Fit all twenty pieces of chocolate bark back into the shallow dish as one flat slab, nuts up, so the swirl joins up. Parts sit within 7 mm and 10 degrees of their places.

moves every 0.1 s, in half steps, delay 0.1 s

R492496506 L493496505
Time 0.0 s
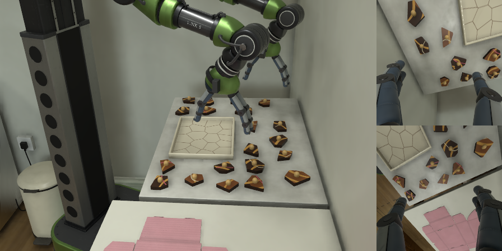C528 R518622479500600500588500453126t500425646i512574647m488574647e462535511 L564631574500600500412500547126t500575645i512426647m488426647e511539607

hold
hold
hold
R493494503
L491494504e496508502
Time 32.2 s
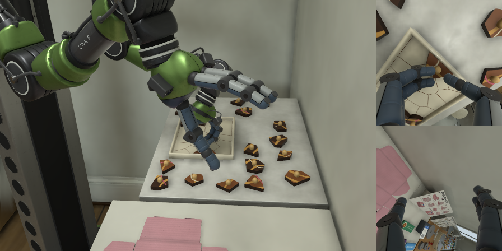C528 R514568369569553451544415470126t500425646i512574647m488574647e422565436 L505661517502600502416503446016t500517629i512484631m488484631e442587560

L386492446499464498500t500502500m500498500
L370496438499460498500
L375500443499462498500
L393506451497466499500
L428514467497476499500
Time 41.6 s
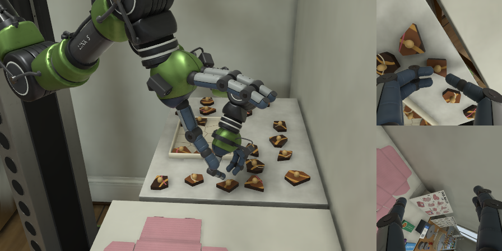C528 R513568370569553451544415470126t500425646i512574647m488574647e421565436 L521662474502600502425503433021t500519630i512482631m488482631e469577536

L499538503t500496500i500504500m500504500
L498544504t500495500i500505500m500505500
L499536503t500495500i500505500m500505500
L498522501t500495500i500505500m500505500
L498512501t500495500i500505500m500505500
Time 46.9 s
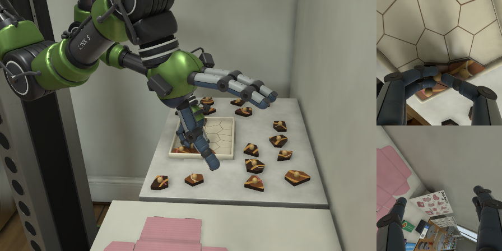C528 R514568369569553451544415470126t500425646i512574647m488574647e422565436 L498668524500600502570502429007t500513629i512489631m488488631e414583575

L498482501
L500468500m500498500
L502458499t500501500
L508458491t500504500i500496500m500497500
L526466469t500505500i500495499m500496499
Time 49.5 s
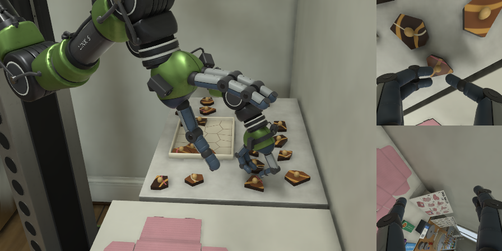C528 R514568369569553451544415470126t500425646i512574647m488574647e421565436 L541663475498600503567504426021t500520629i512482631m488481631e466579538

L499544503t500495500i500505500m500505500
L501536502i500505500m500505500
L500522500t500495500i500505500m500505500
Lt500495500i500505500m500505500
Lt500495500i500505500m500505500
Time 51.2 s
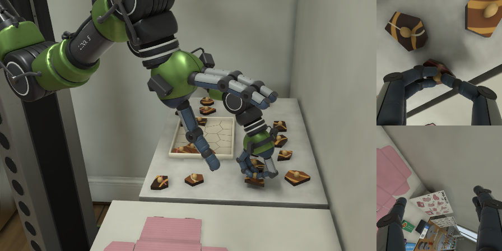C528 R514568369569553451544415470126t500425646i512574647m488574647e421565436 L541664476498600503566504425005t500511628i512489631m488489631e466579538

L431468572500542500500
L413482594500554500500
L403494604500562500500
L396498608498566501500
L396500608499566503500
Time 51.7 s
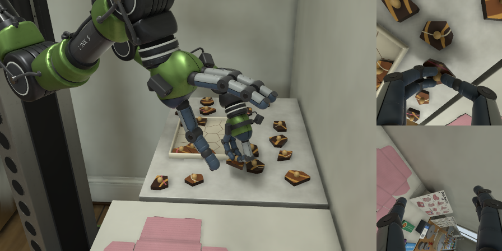C528 R513568370569553451544415470126t500425646i512574647m488574647e421565436 L525658492500600504537503407005t500511628i512489631m488489631e446586556

L396500608501566502500
L398500607501566502500
L396500608500566500500
L396500608501566502500
L398500607501564502500
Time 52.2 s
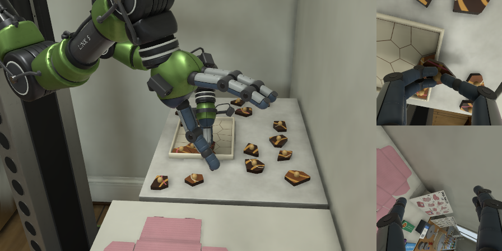C528 R514568369569553451544415470126t500425646i512574647m488574647e422565436 L506658512501600503495503400005t500511628i512489631m488489631e430587565

L410504596501558502500
L425508578501548502500
L447514553501532502500
L470518531503518501500
L484514516503508501500
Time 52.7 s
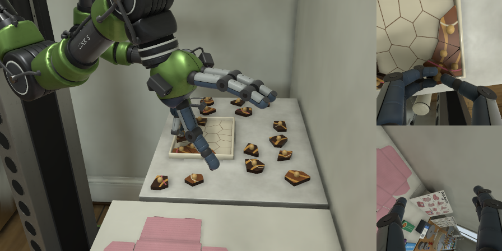C528 R513568370569553451544415470126t500425646i512574647m488574647e422565436 L489659530502600502458503409005t500511628i512489631m488489631e414584569

L495508507
hold
hold
hold
L498510501502502499500
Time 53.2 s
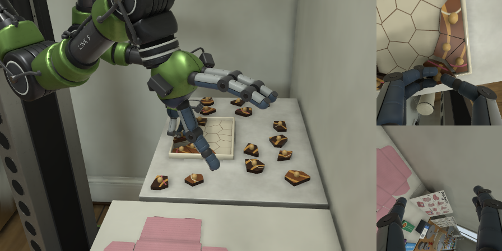C528 R514568369569553451544415470126t500425646i512574647m488574647e422565436 L487661532502600503455504411005t500511628i512489631m488489631e413584569

L497520499503504498500
L497528499
L497528499
L496522498502500499500
L495518496
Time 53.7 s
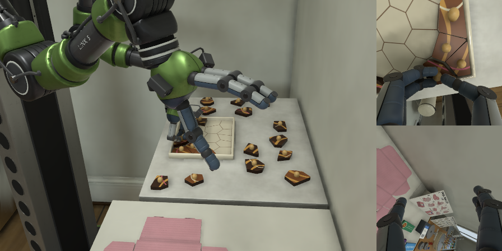C528 R514568369569553451544415470126t500425646i512574647m488574647e422565436 L487666532503600505453506412005t500511628i512489631m488489631e414584569

L494512494
L495508496
L496504498
hold
hold
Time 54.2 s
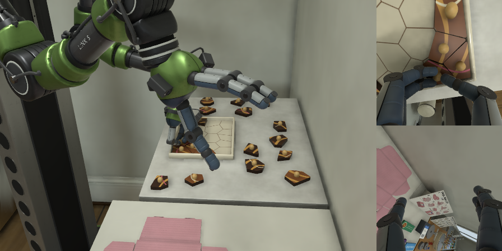C528 R514568369569553451544415470126t500425646i512574647m488574647e422565436 L486668531503600506453506412005t500511628i512489631m488489631e415584569

Lt500497499
L498498501t500499499i500501499m500501499
Lt500501500i500499500m500499500
L498494501t500502500i500498500m500498500
L498482501t500503500i500497500m500497500
L498466501t500502500m500498500
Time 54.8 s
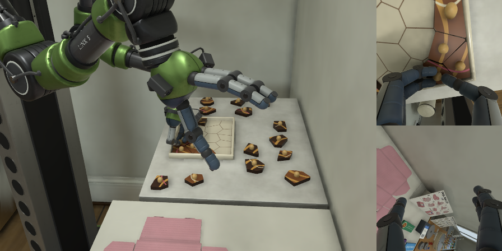C528 R514568369569553451544415470126t500425646i512574647m488574647e422565436 L486667531503600505453506412009t500513629i512487631m488486631e414584569

L496458498
L496458489500502500500t500505501i500496500m500496500
L487468461498508501500t500505501i500496500
L479478431498514501500
L470488400498520501500t500502500
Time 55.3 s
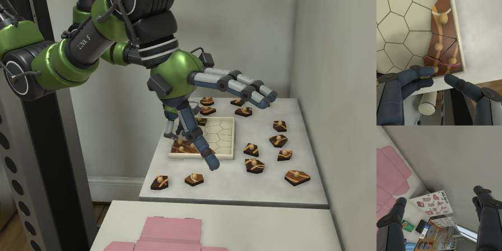C528 R513568370569553451544415470126t500425646i512574647m488574647e422565436 L485660525503600505450506414019t500518629i512482631m488482631e414584572

L466494381498524501500
L462498370498526501500t500501500
L460498366497528502500
L458500367497528502500
L459500369497526502500
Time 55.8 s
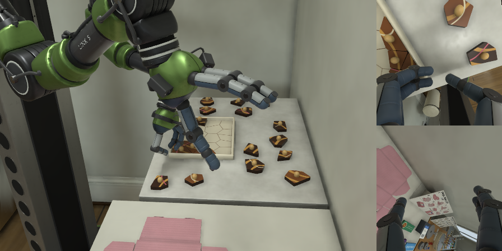C528 R514568369569553451544415470126t500425646i512574647m488574647e422565436 L478659499504600504435506424021t500520629i512482631m488482631e427586571

L464504385497522502500
L470508404497518502500
L479512436498514504500
L489514460
L495512482498504501500
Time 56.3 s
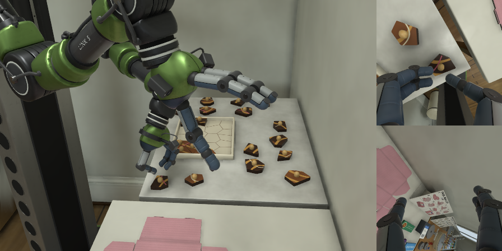C528 R514568369569553451544415470126t500425646i512574647m488574647e422565436 L472661481503600503426504433021t500520629i512482631m488482631e437587561

L497506495
hold
hold
L499504505
L498510508
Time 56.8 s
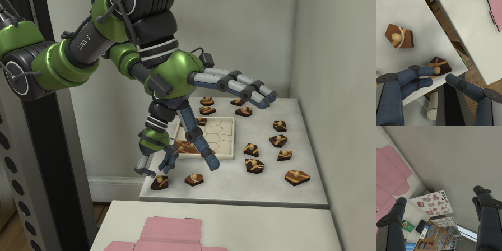C528 R513568369569553451544415470126t500425646i512574647m488574647e422565436 L472662480503600502426504433021t500520629i512482631m488482631e437587561

L496522509
L497530506t500496500i500504500m500505500
L498534504t500495500i500505500
L498532501t500495500i500505500m500505500
L498522501t500495500i500505500m500505500
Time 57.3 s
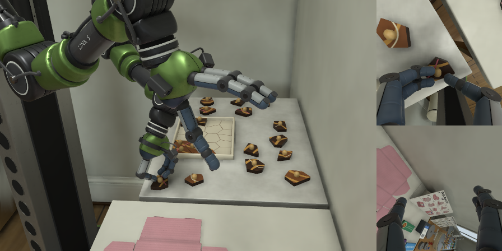C528 R513568369569553451544415470126t500425646i512574647m488574647e422565436 L472667481503600502426504433013t500516629i512485631m488486631e437587561

L500512500t500495500i500505500m500505500
Lt500495500i500501500m500505500
Lt500500499i500501499m500501499
Lt500499498i500503498m500502498
Lt500497497i500504497m500504497
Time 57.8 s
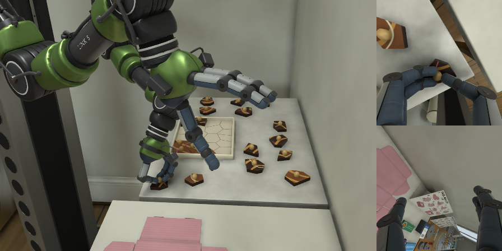C528 R513568369569553451544415470126t500425646i512574647m488574647e422565436 L472669481503600502426504433006t500512629i512488631m488489631e438587560

Lt500495498i500504498
hold
L498500501
Lt500496498
Li500504498
hold
L499492503
L499478503
L500462504
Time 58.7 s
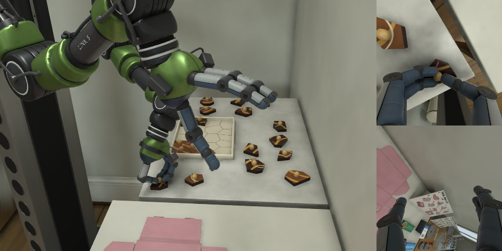C528 R514568369569553451544415470126t500425646i512574647m488574647e422565436 L472670481503600502426504433005t500511628i512489630m488489630e438587560

L500456507
L503454526
L508454551500498500500
L518462584500494500500
L525476612500492500500
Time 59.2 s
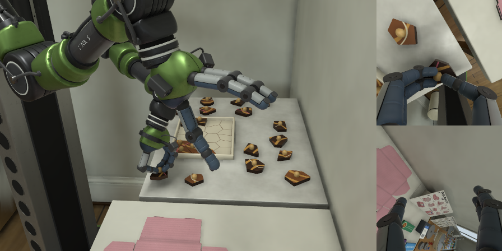C528 R513568369569553451544415470126t500425646i512574647m488574647e422565436 L473660486503600502426503433005t500511628i512489630m488489630e433587566

L531490634500490500500
L531496643502490499500
L533500647502490499500
L532500645502492499500
L532500645502492499500
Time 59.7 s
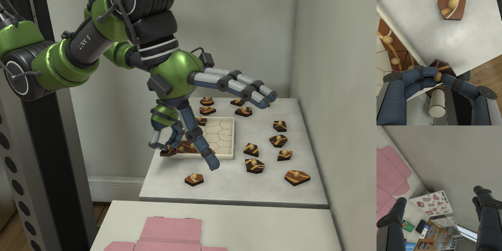C528 R514568370569553451544415470126t500425646i512574647m488574647e422565436 L479658510502600502430503428005t500511628i512489630m488489630e422585573

L532500645502492499500
L533500647503490498500
L534500647502490499500
L531502639504490500500
L528506620503492501500
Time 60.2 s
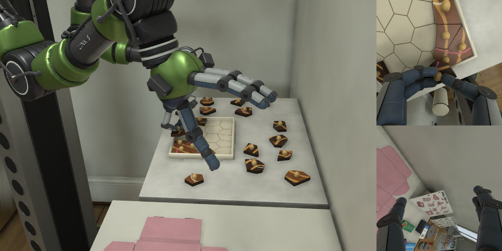C528 R514568369569553451544415470126t500425646i512574647m488574647e422565436 L486658540503600501435503424005t500511628i512489630m488489630e412584566

L521510592
L513516559
L507516533
hold
L500504504502498499500
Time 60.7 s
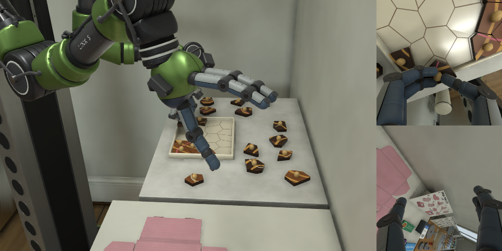C528 R514568370569553451544415470126t500425646i512574647m488574647e422565436 L490660558502600502438503422005t500511628i512489630m488489630e416585559

L498500501502498499500t500497499m500504497
hold
hold
L498510501498500501500
L498520501497498502500
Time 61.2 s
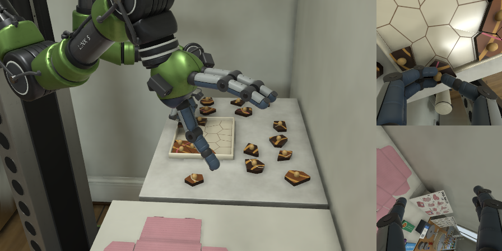C528 R514568370569553451544415470126t500425646i512574647m488574647e422565436 L490661558502600503438504421005t500511629i512489630m488489630e416585559

L499528503
L498528501
L498522504498500501500
L498518504
L496512505
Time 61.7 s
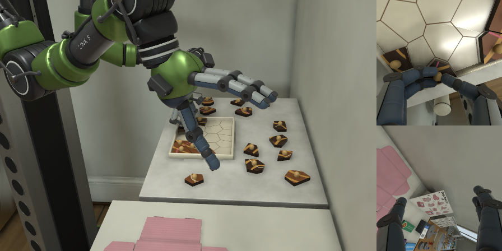C528 R514568370569553451544415470126t500425646i512574647m488574647e422565436 L490666558501600501439502421005t500511629i512489630m488489630e418585559

L498508504
L498504504
hold
hold
hold
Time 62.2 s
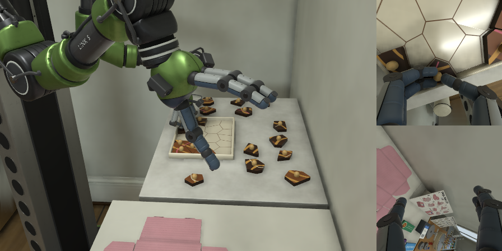C528 R514568370569553451544415470126t500425646i512574647m488574647e422565436 L489668559501600501439501421005t500511629i512489630m488489630e419585559

L498498501t500498499i500503498m500503498
L498496501t500499500i500501500m500501500
Lt500501500i500499500m500499500
L498494501t500502500i500498500m500498500
L498482501t500502500i500497500m500497500
L498468501
L498456504501504497500t500501500i500499500
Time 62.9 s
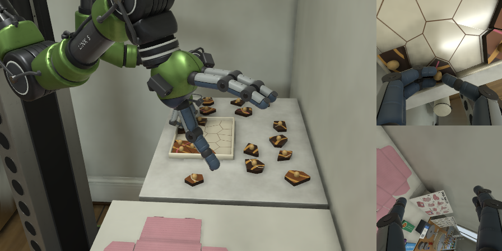C528 R514568370569553451544415470126t500425646i512574647m488574647e422565436 L489666559501600501439501421010t500513629i512486631m488487631e418585559

L497452511500512493500t500504500i500497500m500496500
L496460533503532482500t500506500i500496500m500495500
L492472555508554474500
L492484578515576470500
L491490593523592475500
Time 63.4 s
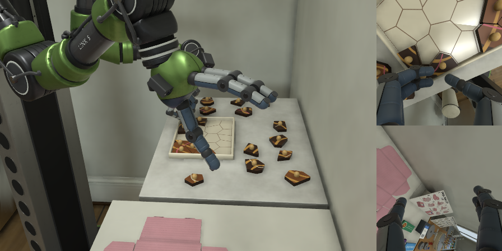C528 R514568369569553451544415470126t500425646i512574647m488574647e422565436 L489658565512599502425510434020t500519629i512482631m488482631e412584556

L494494602526602490500
L494498607527606503500
L498502609522606518500
L497508608513604527500
L498510598506592531500
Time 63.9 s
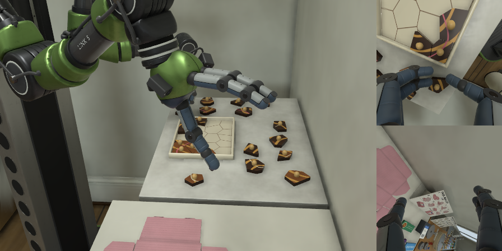C528 R513568369569553451544415470126t500425646i512574647m488574647e422565436 L488658583520598505402520495021t500520629i512482631m488481631e414584555

L497514583500578528500
L498518557498554520500
L498520536498534513500
L498516517500518507500
L498508508501508502500
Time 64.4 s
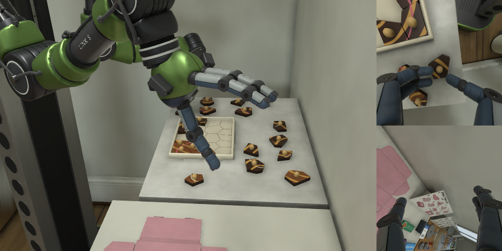C528 R514568370569553451544415470126t500425646i512574647m488574647e422565436 L488661599504600498411504545021t500520629i512482631m488481631e425586557

hold
hold
hold
L498520501
L498538501t500496501i500504500m500504500
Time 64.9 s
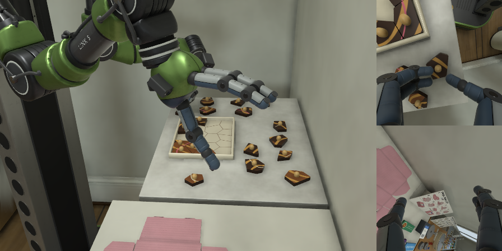C528 R514568370569553451544415470126t500425646i512574647m488574647e422565436 L488662600503600499412504547021t500520629i512482631m488481631e425586557

L498544501i500505500m500505500
L498536501t500495500i500505500m500505500
L498524501t500495500i500505500m500505500
Lt500495500i500505500m500505500
Lt500495500i500505500m500505500
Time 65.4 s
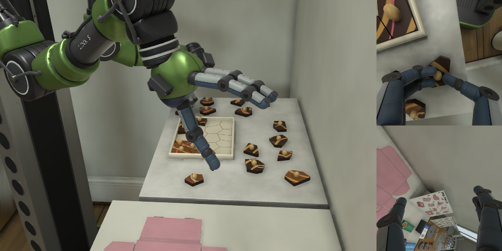C528 R514568370569553451544415470126t500425646i512574647m488574647e422565436 L488669600503600499412504547009t500513629i512488631m488487631e427586558

Lt500499500i500501500m500501500
Lt500499498i500502498m500502498
Lt500497497i500504497m500503497
Lt500495497m500504497
hold
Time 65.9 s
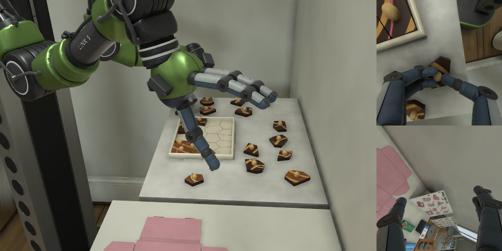C528 R514568370569553451544415470126t500425646i512574647m488574647e422565436 L488670600503600499412504547005t500512628i512489630m488489630e427586558

Lt500496498
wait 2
L498484501t500497499m500503499
L498470501t500498500i500503499
L499458498500504500500
L500456493500510500500t500498499
L508454477500526500500i500503498
